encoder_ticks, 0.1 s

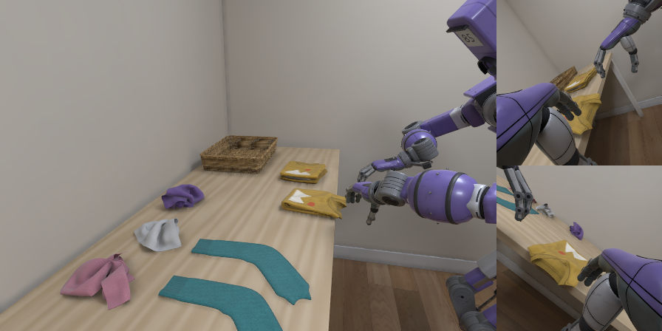R joints 81 44 -85 136 -1 -87 82, 453 -65 867, 34 4 -94, 93 11 35, 74, tips 15 2 124, 21 92 125, 4 91 126, -13 92 122. L joints 77 66 -64 105 117 -34 -53, 498 158 878, 15 -36 -92, -43 81 -39, 75, tips 15 -2 124, 21 -91 126, 4 -92 125, -13 -92 122. Torso joints 396. Base. Camera 569 1154 1333, 27 -91 -30, -96 -28 -3
2965,2545,1083,3600,2032,1058,2986,74,15,2,124,21,92,125,4,91,126,-13,92,122,2926,2799,1319,3243,3377,1665,1447,75,15,-2,124,21,-91,126,4,-92,125,-13,-92,122,396,0,0,2048

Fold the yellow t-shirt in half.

2922,2536,1048,3567,1879,1075,3027,74,15,2,124,21,92,125,4,91,126,-13,93,122,2870,2737,1382,3103,3572,1560,1174,75,15,-2,124,21,-92,126,4,-92,125,-13,-92,122,396,0,0,2048
